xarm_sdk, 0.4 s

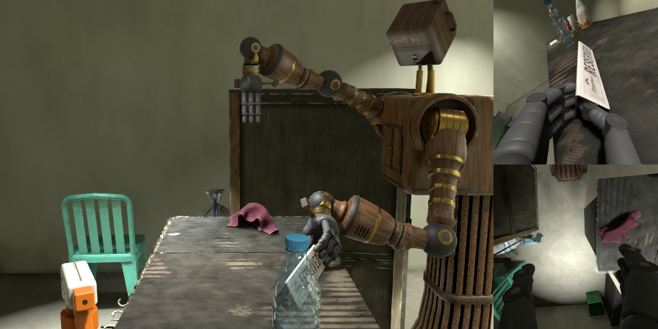R 665 39 1307, 0 0 -100, 0 100 0, 126, tips 0 -75 145, 23 74 147, 0 74 147, -23 74 147. L 513 600 1009, 17 94 -30, 80 -31 -51, 0, tips 0 8 144, 23 -7 147, 0 -6 147, -23 -6 146. Camera 697 1698 1413, -1 -99 -16, -100 1 -1
right.set_servo_cartesian([664.9, 39.4, 1306.9, -180.0, 0.0, 180.0])
right.set_gripper_position(850)
right.move_thumb(0.0, -75.3, 145.1)
right.move_index(23.0, 73.6, 146.7)
right.move_middle(0.0, 73.6, 146.7)
right.move_ring(-23.0, 73.6, 146.7)
left.set_servo_cartesian([512.8, 600.1, 1009.4, -120.7, -53.5, 15.0])
left.set_gripper_position(0)
left.move_thumb(0.0, 8.2, 144.2)
left.move_index(23.0, -7.2, 146.5)
left.move_middle(0.0, -6.5, 146.6)
left.move_ring(-23.0, -6.0, 145.8)

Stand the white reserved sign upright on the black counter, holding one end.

right.set_servo_cartesian([665.1, 39.6, 1306.8, -180.0, 0.0, 180.0])
left.set_servo_cartesian([510.8, 600.3, 1010.3, -120.7, -53.5, 15.0])
left.set_gripper_position(31)
left.move_thumb(0.0, 12.8, 143.8)
left.move_index(23.0, -12.0, 146.8)
left.move_middle(0.0, -11.3, 146.9)
left.move_ring(-23.0, -10.7, 145.8)
